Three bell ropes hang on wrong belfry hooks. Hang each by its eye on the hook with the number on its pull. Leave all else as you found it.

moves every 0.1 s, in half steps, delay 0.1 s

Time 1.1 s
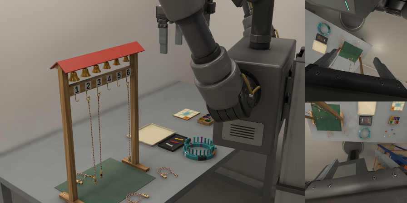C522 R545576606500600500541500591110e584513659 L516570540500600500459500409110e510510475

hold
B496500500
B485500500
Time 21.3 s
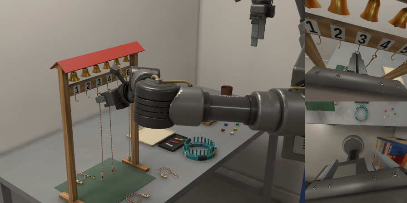C522 R592576586500600500541500591110e630513638 L456621567428538558563500578003e505583462

hold
L500502500500500500517
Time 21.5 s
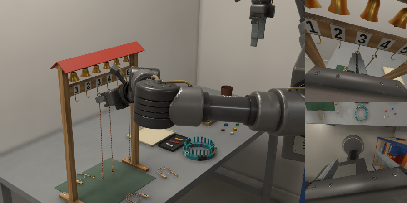C522 R592576586500600500541500591110e630513638 L456621567428538558563500578003e505583462

hold
hold
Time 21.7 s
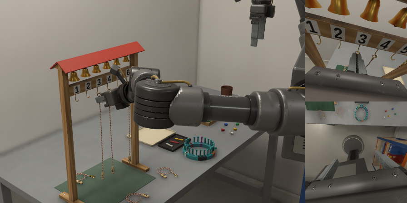C522 R592576586500600500541500591110e630513638 L456621567428538558563500578003e505583462

hold
hold
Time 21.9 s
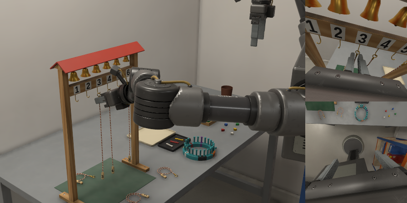C522 R591576586500600500541500591110e630513638 L456621567428538558563500578019e505583462

hold
L507500496
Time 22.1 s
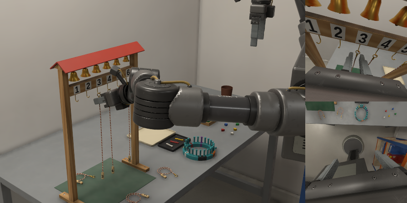C522 R591576586500600500541500591110e630513638 L456621567428538558563500578020e505583462

L518500486
L528500481
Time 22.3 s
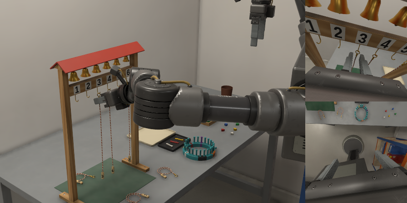C522 R591576586500600500541500591110e630513638 L457621567428538558563500578020e505583462

L534500482
L539500502
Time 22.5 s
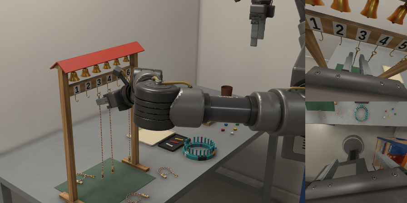C522 R591576586500600500541500591110e630513638 L459621565428538558563500578020e505583460

L543500525
L550500553e497482563
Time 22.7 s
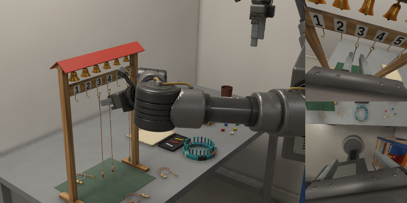C522 R591575586500600500541500591110e630513638 L463622564428538558563500578020e505583460

L560500575
L568498586
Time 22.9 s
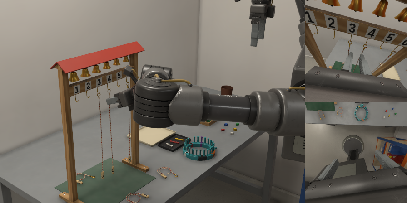C522 R591575586500600500541500591110e630513638 L468622569428538558563500578020e504582465

L571500587
L560500575
